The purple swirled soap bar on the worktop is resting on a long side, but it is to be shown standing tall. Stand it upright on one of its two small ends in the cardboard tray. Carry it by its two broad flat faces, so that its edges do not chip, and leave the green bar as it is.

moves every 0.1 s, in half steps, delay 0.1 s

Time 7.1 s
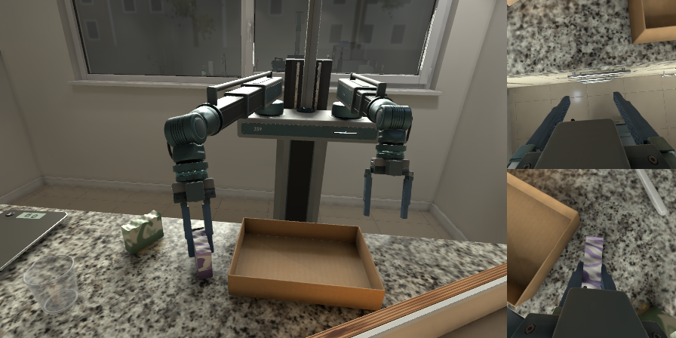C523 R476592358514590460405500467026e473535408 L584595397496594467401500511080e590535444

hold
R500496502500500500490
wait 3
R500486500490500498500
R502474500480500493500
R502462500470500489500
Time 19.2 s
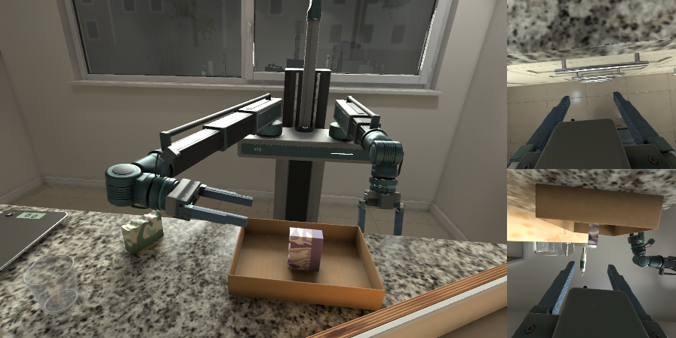C523 R500568360598514487513500599060e448558392 L584618397496594467401500511080e590558444

done
